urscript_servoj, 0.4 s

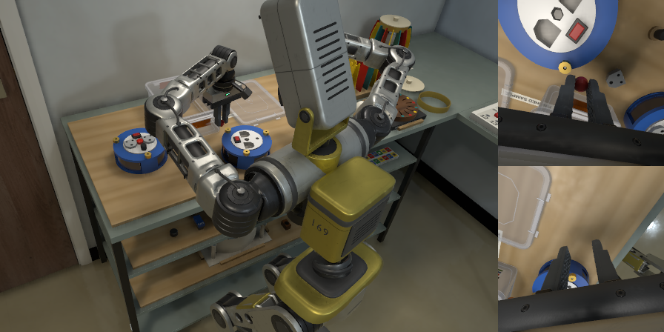R joints 116 70 -99 115 -75 101 108, 370 -310 985, 0 0 -100, -89 -45 0, 30. L joints 99 -2 -89 70 98 -94 -109, 449 -73 942, 0 1 -100, 2 100 1, 17. Torso joints 331. Base. Camera -357 618 1705, 52 -54 -66, -67 -74 7
servoj([2.0301, 1.2267, -1.7265, 2.0032, -1.3128, 1.7611, 1.8895]) # right
rq_move(184) # right
servoj([1.7201, -0.0287, -1.5517, 1.2301, 1.7044, -1.6406, -1.8992]) # left
rq_move(215) # left
set_torso([0.331])
set_base([0.000, 0.000, 0.0000])

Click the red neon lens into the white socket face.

servoj([1.7363, -0.0617, -1.5358, 1.2963, 1.7239, -1.6450, -1.4305]) # left
rq_move(255) # left
set_base([0.000, 0.000, -0.0003])
